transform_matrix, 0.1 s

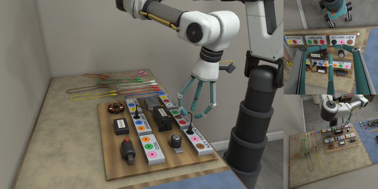R 311 -52 101, 0 -20 -98, 78 61 -13, 29, tips 0 -22 199, 16 9 199, -20 12 200. Base. Camera 785 384 474, -48 -76 -44, -85 53 0
matrix: -0.627 0.779 -0.003 0.311 0.764 0.613 -0.201 -0.052 -0.155 -0.128 -0.980 0.101; gripper: 0.029; thumb: 0.000 -0.022 0.199; index: 0.016 0.009 0.199; middle: -0.020 0.012 0.200
base: 0.000 0.000 0.000

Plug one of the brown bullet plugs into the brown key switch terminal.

matrix: -0.381 0.924 -0.039 0.314 0.921 0.376 -0.097 -0.081 -0.075 -0.073 -0.994 0.149; thumb: 0.000 -0.022 0.200; middle: -0.020 0.012 0.199
